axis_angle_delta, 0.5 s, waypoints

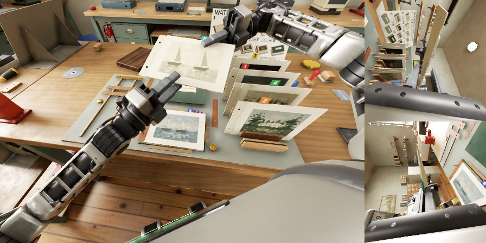R 473 -232 271, -8 98 -21, 23 -19 -96, 3. L 392 -110 228, 41 -87 27, -22 19 96, 30. Base. Head -20 52. Camera 111 -26 433, 58 -21 -79, -34 -94 0

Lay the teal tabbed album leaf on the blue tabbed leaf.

right position: 0.0 0.0 0.0; rotation: 0.95 0.31 0.02 0.1; gripper: 0.0
left position: 0.0 0.1 0.0; rotation: 0.04 -0.07 -1.00 0.4; gripper: 0.0
base: 0.0 0.0 0.0
